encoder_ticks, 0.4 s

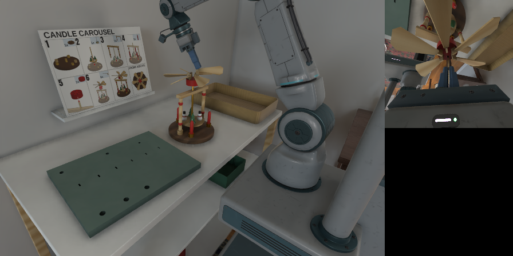R joints 4 25 -4 83 -15 94 -34, 508 -111 306, -39 -24 -89, 49 -87 3, 3. Torso joints 450. Base. Camera -23 599 504, 53 -70 -48, -78 -62 4
2088,2327,2006,2995,1874,3114,1662,3,450,0,0,2048

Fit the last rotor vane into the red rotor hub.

2088,2327,2007,2999,1875,3110,1663,0,450,0,0,2048
